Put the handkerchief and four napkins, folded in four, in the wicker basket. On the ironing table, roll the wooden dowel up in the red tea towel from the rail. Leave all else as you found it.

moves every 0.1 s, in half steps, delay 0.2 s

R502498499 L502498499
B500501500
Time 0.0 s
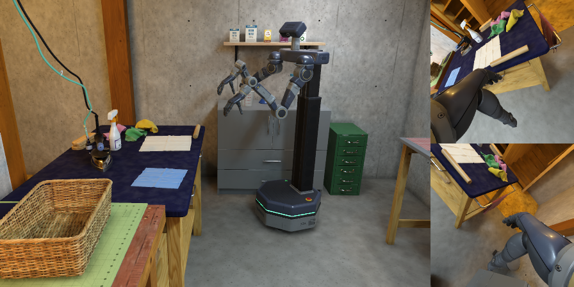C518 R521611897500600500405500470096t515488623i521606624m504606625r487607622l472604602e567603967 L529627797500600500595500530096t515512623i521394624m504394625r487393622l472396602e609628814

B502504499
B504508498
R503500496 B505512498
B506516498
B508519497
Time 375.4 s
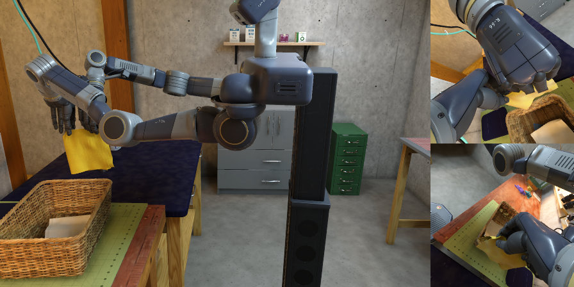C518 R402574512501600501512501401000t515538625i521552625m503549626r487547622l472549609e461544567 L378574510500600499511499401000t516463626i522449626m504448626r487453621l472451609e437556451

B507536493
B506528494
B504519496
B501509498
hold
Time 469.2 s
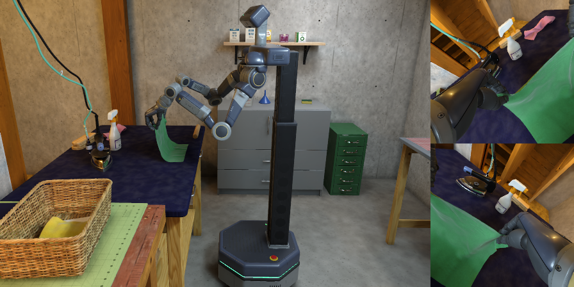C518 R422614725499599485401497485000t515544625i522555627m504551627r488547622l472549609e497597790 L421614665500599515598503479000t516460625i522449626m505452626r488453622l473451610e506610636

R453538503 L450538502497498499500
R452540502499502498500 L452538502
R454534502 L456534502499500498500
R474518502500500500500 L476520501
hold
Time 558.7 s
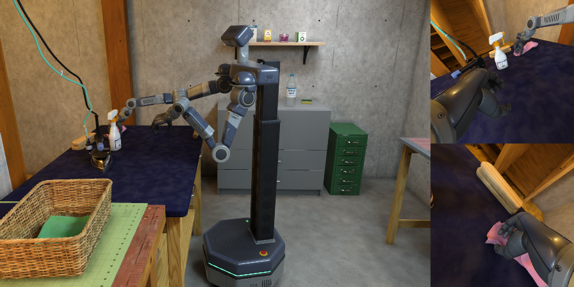C518 R341655759499600500402499482019t516529625i521562626m504562625r487559621l473563609e444595776 L430621680495589545597516479040t515481624i521425625m504425625r487425622l473423610e505641644

Rt500506500i500493500m500495500r500495500l500495500
Rt500506500i500493500m500495500r500494500l500495500
Rt500506500i500493499m500495500r500494500l500495500
Rt500506500i500492498m500495500r500495500l500495500
Rt500507499m500495500r500496500l500494500
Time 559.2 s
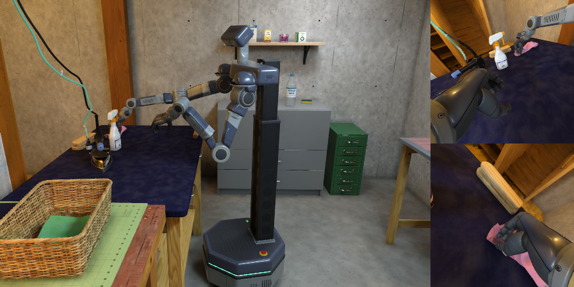C518 R341655759499600500402499482003t515536625i521553626m504555625r487551622l472555609e444595776 L430621680495589545597516479040t515481624i521425625m504425625r487425622l473423610e505641644

Rt500508499m500495500l500495500
Rt500508499m500495500
hold
Ri499498499m501498499
Rt501511496i499494498m501497498
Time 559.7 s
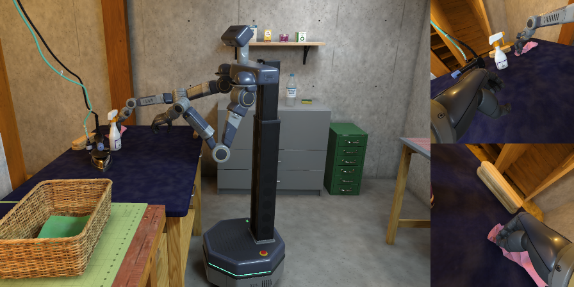C518 R341655759499600500402499482000t514540626i522550626m503548626r487547622l472549609e444595776 L430621680495589545597516479040t515481624i521425625m504425625r487425622l473423610e505640644

Rt502516494i499491497m501496498
Rt502517493i499490496m500495498
hold
hold
hold
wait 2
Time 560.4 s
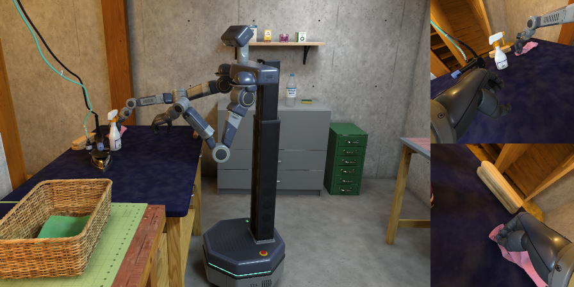C518 R341655759499600500402499482000t514544624i522551626m504547625r487547622l472549609e444595776 L430621680495589545597516479040t515481624i521425625m504425625r487425622l473423610e505641644

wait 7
R505500502
R507492501
R508486503
R508480503m501497498
R509474500499500503500
R513472500499498507500
R516474501499496507500
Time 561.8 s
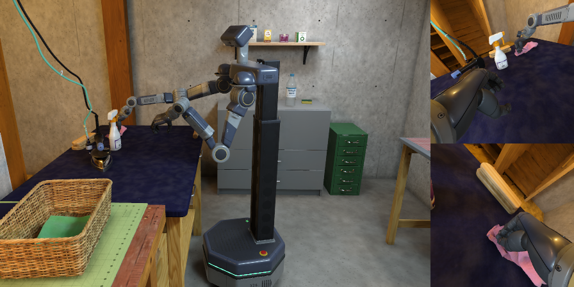C518 R342652759500600500402500482000t514544624i522551626m504547625r487547622l472549609e444595779 L430621680495589545597516479040t515481624i521425625m504425625r487425622l473423610e505641644

R520474504499496507500
R522468505497498508500
R522468505496498506500t501501500i499498499m500503500r500504500l500504500
R516480501499498503500
Rt501503499i499497499
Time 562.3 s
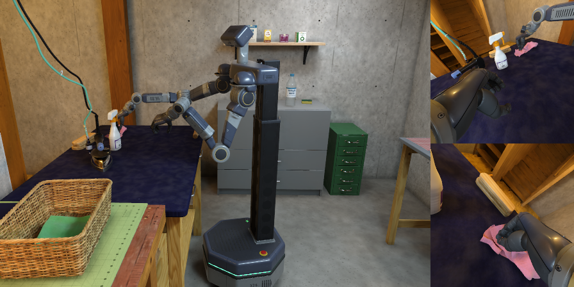C518 R346645760492600499402492479000t515544624i522551626m504547625r487547622l472549609e450599790 L430621680495589545597516479040t515481624i521425625m504425625r487425622l473423610e505641644

hold
Rt500502499
hold
Ri500497499
R501498502i500497499
R500498500
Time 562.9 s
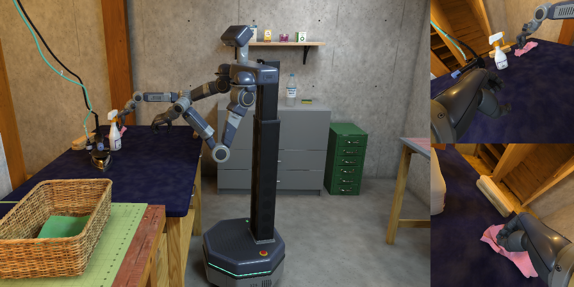C518 R347643760492600499403492479000t515543624i521552626m504549625r487551622l472553609e451600793 L430621680495589545597516479040t515481624i521425625m504425625r487425622l473423610e505641644

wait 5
Rt500502499
hold
hold
hold
Rt500503499
hold
hold
hold
Ri500498499
hold
hold
hold
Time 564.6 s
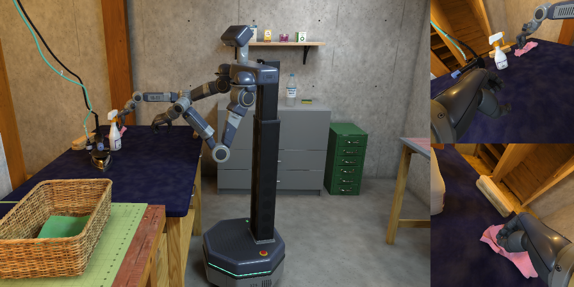C518 R347643760492600499403492479000t515543624i522552626m504550625r487551622l472553609e451600792 L430621680495589545597516479040t515481624i521425625m504425625r487425622l473423610e505641644

R499498498499500503500
R488498493499502507500t500501499i500499500m500501500r500502500l500501500
R474500488497504513500t500498500i500501500m500503500r500503500l500503500e492496484
R471502486497506517500t499487500i501511500m500512501r500512500l500511500
R474504488497506517500t499493500i500504499m500506500r500504500l500505500
R483504493497506517500t500488500i499511500m500511500r500510500l500507500
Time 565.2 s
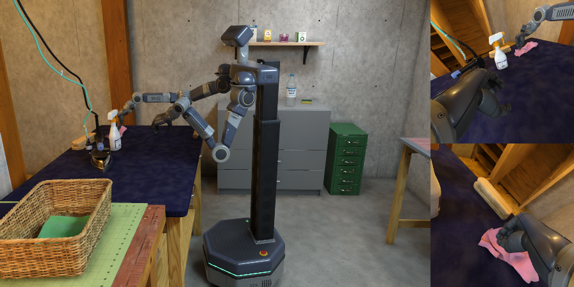C518 R342644759485599497403485481000t515542624i522553626m504551625r487553622l472555609e450600790 L430622680495589545597516479040t515481624i521425625m504425625r487425622l473423610e505641644

R490504494497506517500t500485500i499515500m500515500r500511499l500512500
R498510496498504510500t501479500i499521500m500518500r500517500l498520500
R504514498i500515500m500516500l500514500
R504520498t500491500m500509500r500511500l501511499
R502526499t500498501
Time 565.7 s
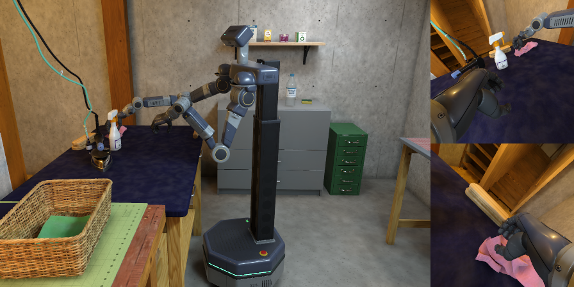C518 R338646757473596496405472486041t515519624i521576626m504573625r487572622l471575610e451603789 L430621680495589545597516479040t515481624i521425625m504425625r487425622l473423610e505641644

R502530499
R504530500t500501500l500501500
R504520500
hold
R503504501t501498500
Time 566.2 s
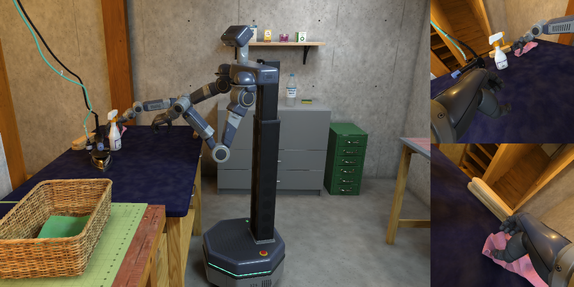C518 R338653757473596496405472486049t515515624i522580626m504579625r487580622l473582609e451605787 L430621680495589545597516479040t515481624i521425625m504425625r487425622l473423610e505641644

hold
R504504500
R516504501501502497500
R530504501500504496500t500497501
R536504500501504493500
R537506502501504493500t500495501e512506521
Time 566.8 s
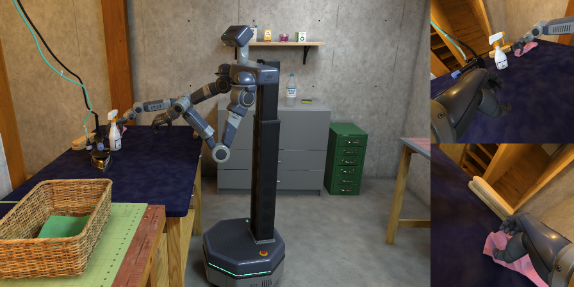C518 R340653757474597497404474487048t515517624i522580626m504579625r487580622l473582609e453607789 L430622680495589545597516479040t515481624i521425625m504425625r487425622l473423610e505641644

R537506502501506493500
R537506502501506493500t500494501
R538506501501504493500t500494500
R538508501501504493500
R538508501501504493500t501494500
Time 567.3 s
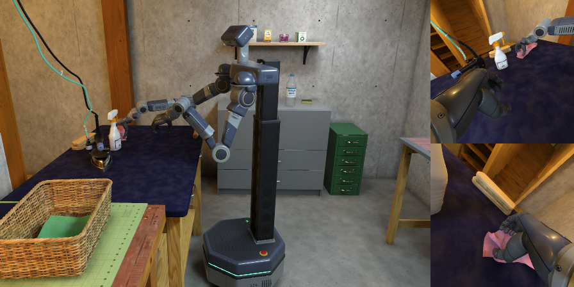C518 R349653757480598499402480491049t515516625i522580626m504579625r487580622l473582609e457609795 L430621680495589545597516479040t515481624i521425625m504425625r487425622l473423610e505641644

R541508502501504493500
R541508502500502491500
R541508502500502491500
R543508501501502493500t500495500e516508514
R543508501501502493500e517508516
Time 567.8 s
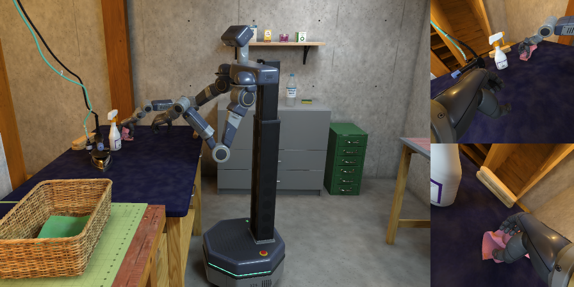C518 R359654758487599499401487494051t515514625i522580626m504579625r487580622l473582609e461612798 L430621680495589545597516479040t515481624i521425625m504425625r487425622l473423610e505641644

R543508501501502493500e517510512
R542508499501502493500e516512510
R527506500
R512506501t500497500
Rt500498500
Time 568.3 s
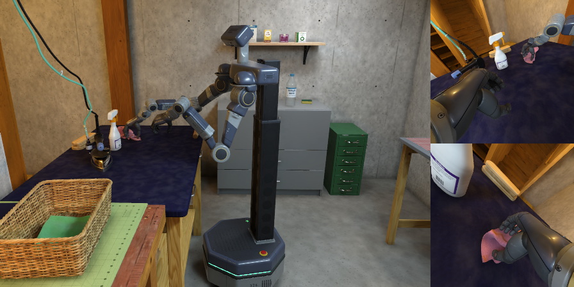C518 R369655758492600500400492495052t515513624i522580626m504579625r487580622l473582609e465614802 L430622680495589545597516479040t515481624i521425625m504425625r487425622l473423610e505641644

hold
R505506502500502500500
R504506504500512500500t500498500
R504506509501520497500
R504506509501524497500t500499501
R504504509500524500500
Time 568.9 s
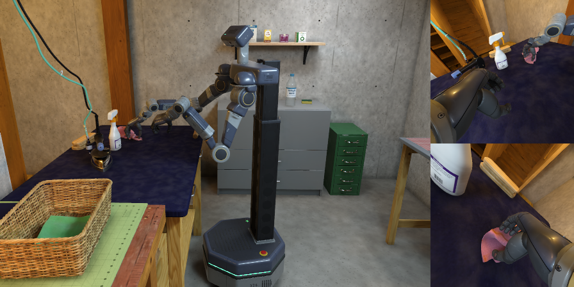C518 R370655758494600500400494503051t515513624i522580626m504579625r487580622l473582609e465615801 L430621680495589545597516479040t515481624i521425625m504425625r487425622l473423610e505641644

R505504506500524500500
R504506504501524497500t500499500
R501506502500514496500
R502508499499504494500
R503508501499502494500
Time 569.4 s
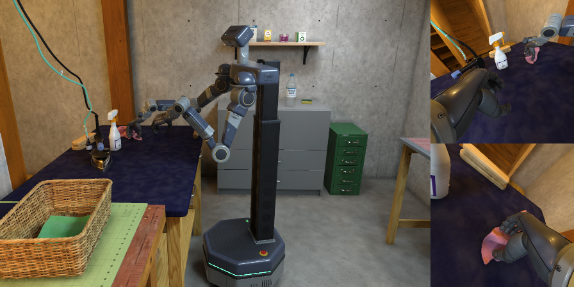C518 R370655760496600501403496523051t514514625i522580626m504579625r487580622l473582609e463615798 L430621680495589545597516479040t515481624i521425625m504425625r487425622l473423610e505641644

R503508501499502494500t501499500
hold
R503506501499500498500
Rt501500500i499500500
hold
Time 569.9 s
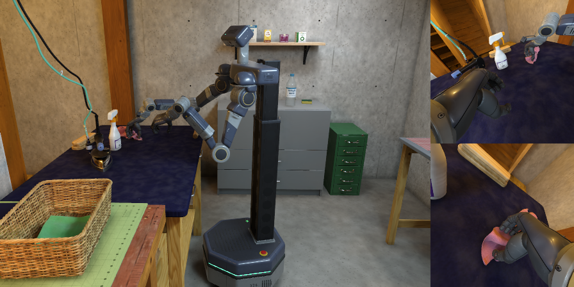C518 R370655760500600500403500524051t515513624i521579626m504579625r487580622l473582609e461614797 L430621680495589545597516479040t515481624i521425625m504425625r487425622l473423610e505641644

Rt501504500i500495500m500496500r500496500l500495500
R504506500t500505500m500495500r500495500l500494500
Ri500495500m500495500r500495500
Rt500505500i500494500m500495500r500495500l500495500
Rt500505500i500494500m500495500r500495500l500495500
Ri500494500m500495500r500495500l500495500
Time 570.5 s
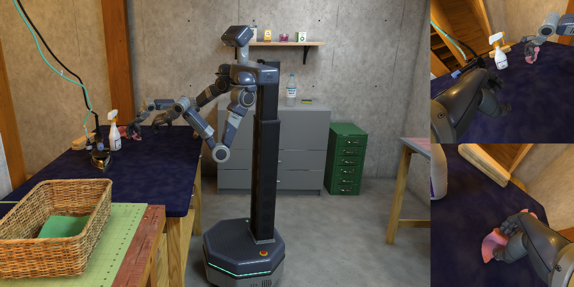C518 R370655760500600500403500524044t515517624i521576626m504575625r487575622l473576609e461614797 L430621680495589545597516479040t515481624i521425625m504425625r487425622l473423610e505641644

Rt500505500i500493500m500495500r500495500l500495500
Rt500505500i500494500m500495500r500495500l500495500
Rt500505500i500493500m500495500r500495500l500495500
Rt500505500i500493500m500495500r500495500l500495500
Rt500506500i500493500m500495500r500495500l500495500
